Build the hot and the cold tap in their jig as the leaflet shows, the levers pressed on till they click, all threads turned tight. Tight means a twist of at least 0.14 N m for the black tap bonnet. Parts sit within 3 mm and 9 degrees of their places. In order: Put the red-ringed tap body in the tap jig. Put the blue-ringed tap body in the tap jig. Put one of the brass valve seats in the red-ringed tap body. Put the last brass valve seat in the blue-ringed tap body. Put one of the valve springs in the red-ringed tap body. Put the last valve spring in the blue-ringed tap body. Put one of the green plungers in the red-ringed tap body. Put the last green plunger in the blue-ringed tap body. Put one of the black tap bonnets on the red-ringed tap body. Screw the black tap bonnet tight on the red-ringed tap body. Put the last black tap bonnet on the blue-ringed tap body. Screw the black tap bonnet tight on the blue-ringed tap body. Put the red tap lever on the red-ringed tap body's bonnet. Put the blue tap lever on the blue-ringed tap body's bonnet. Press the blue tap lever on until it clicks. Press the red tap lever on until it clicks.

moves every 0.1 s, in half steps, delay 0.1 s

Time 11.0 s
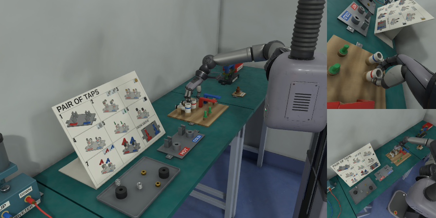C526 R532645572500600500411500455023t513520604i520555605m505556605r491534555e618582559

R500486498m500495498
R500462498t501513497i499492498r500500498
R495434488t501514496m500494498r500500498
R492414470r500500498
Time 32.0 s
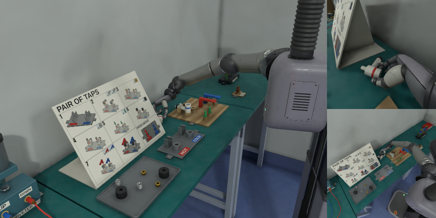C526 R491657554501571430400505503015t513520604i512558605m506537563r492534555e571593552

Rt500505499i501495499m500500499r500500499
Rt501510498i502491498m500500497r500500497
Rt501511497i502490497
Rt501511497i501489497m500500497
Rt501511497i501488497m500500497r500500498
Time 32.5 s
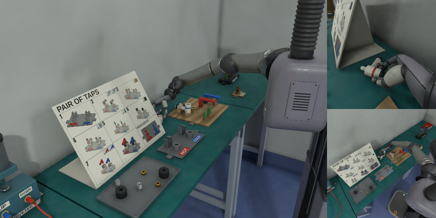C526 R491657554501571430400505503013t513521604i514557605m506537560r492534553e571593552

Rr500500498
Rt501512497m500500497r500500498
Rr500500498
R500492498i502487496m500500497r500500498
R500478498t501513497r500501498
R500462498m500500498
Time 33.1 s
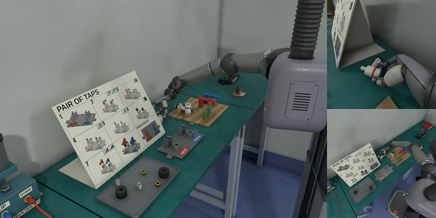C526 R491657554502571430400505503013t513522604i513556605m506537556r492534550e571593552

R502448498m500501498r500501499
R502436498t501514496i501487496r500501499e529472516
R502428498e529468516
R502424498i501486496
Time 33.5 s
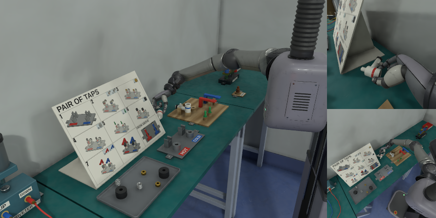C526 R491649554501571430400505503013t513522604i513556605m506538553r492535548e574588555

R500422498t501515496i502486496r500501499
R502422498
R502422498
R502422498
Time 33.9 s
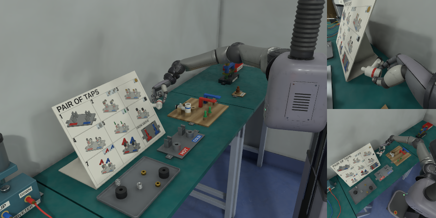C526 R491636554501572430400505503013t513522604i513556605m506538553r492536547e578582557

R502424498
R500424498
R500422496
R500422498
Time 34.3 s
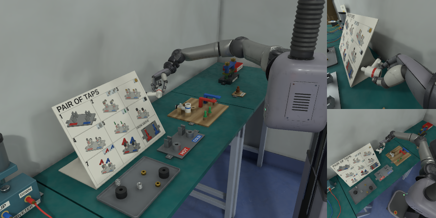C526 R491622554501571430400505503013t513522604i513556605m506538553r492536547e581577558

R502422498
R502428498
R502438496504502500500
R502452496510504499500
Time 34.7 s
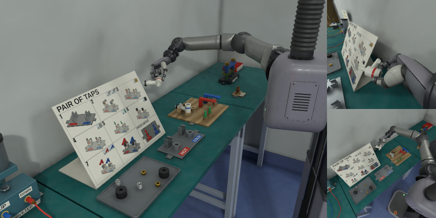C526 R491608554501571430400505503013t513522604i513556605m506538553r492536547e583572559

R502468494520506499500e518488503
R501482492530508496500
R501490492538510493500
R501490490540512493500
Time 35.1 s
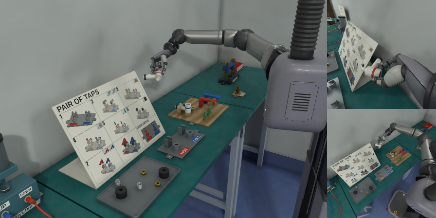C526 R491602554500579438400506507013t513522604i513556605m506538553r492536547e585569559

R501490488538512495500
R501492488534510498500
R501494490530508498500
R501496492528508496500
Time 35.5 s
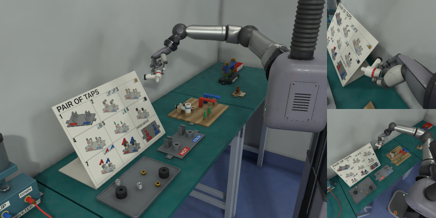C526 R491601553499591458401506516013t513522604i513556605m506538553r492536547e588565559

R501496490532510496500
R501496488536512493500
R501496486540512493500
R501496486540512493500
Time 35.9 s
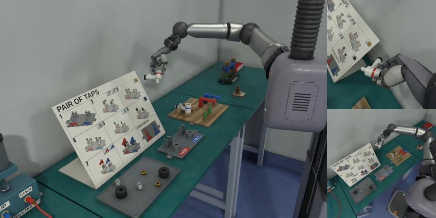C526 R491601552500597477403505523013t513522604i513556605m506538553r492536547e589563559

R501498488542512493500e483484493
R501498488539512491500
R499498488539512487500
R499498486539512485500
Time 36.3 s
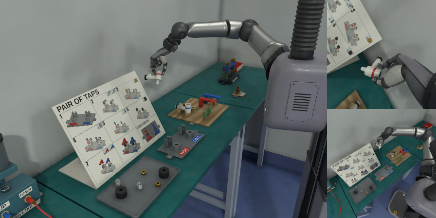C526 R491601551504600502405503531013t513522604i513556605m506538553r492536547e586559557

R499498486539512483500
R499498484539514483500
R501500484539514483500
R501500482539512483500
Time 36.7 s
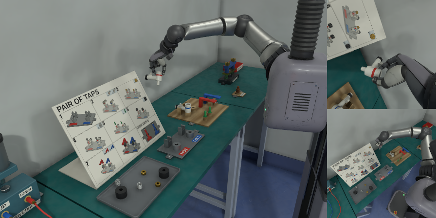C526 R492601550515596525408504540013t513522604i513556605m506538553r492536547e579553553

R501500482537512483500
R501500480537512483500e445482464
R503502480537514483500
R504502474537512485500
